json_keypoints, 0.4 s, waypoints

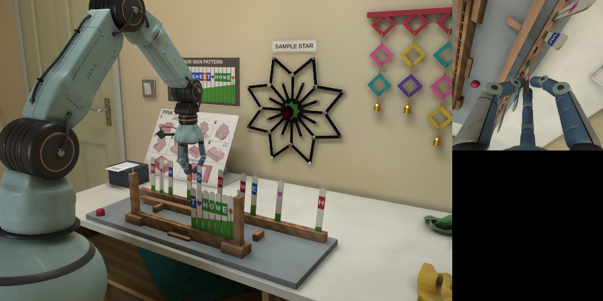R 483 106 150, 0 0 -100, 99 14 0, 10, tips 0 -12 147, 12 7 147, -12 7 146. Base. Camera -364 -849 522, 71 66 -24, 68 -73 -2
{"arm": {"points": [483.3, 105.7, 269.6, 468.4, 103.4, 149.6, 498.5, 107.7, 149.6], "thumb": [0.0, -12.2, 147.0], "index": [11.8, 6.5, 146.7], "middle": [-12.1, 7.2, 146.5]}, "base": [0.0, 0.0, 0.000]}

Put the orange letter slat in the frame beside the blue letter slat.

{"arm": {"points": [483.2, 106.1, 269.7, 473.6, 104.1, 149.7, 493.4, 106.9, 149.7], "thumb": [0.0, 0.1, 142.3], "index": [-1.0, -1.0, 140.4], "middle": [-0.1, -0.5, 140.6]}, "base": [0.2, 0.3, 0.000]}
